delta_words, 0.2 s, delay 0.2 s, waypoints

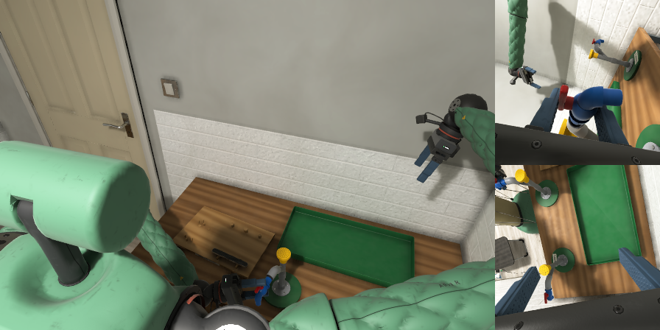R 518 607 782, -36 93 -6, 37 20 91, 110. L 30 898 575, 99 -17 -1, 17 99 -3, 45. Camera 1854, -1 59 80, 100 2 0

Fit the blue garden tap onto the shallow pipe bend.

R right 0 L right 6 away 10 tipaway 0 close 10
